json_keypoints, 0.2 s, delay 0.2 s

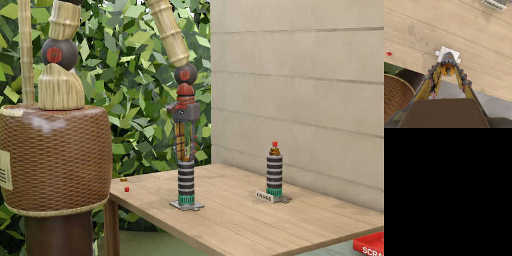R 381 -273 191, -1 0 -100, 36 -93 -1, 37. Base. Camera -653 -1913 581, 54 83 -15, 84 -54 -1
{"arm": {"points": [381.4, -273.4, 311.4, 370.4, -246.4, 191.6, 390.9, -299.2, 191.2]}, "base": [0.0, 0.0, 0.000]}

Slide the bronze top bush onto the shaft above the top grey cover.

{"arm": {"points": [381.7, -273.4, 309.2, 368.6, -240.9, 189.4, 393.3, -304.4, 188.9]}}
